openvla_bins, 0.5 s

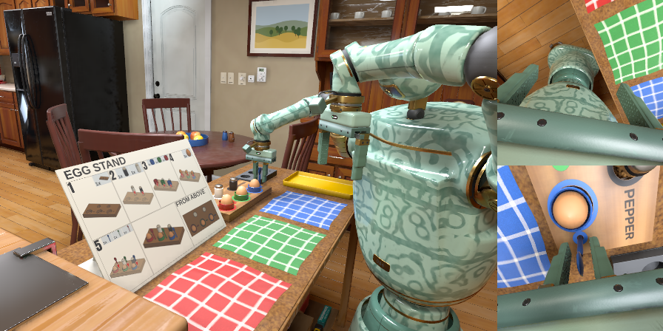R 45 50 1293, -4 96 28, -88 -16 45, 27. L 195 1 709, -4 96 28, -37 -27 89, 110. Base. Camera 1252, 4 -96 -28

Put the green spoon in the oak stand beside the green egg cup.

129 105 122 128 128 128 63 128 128 128 128 128 128 255 128 128 128
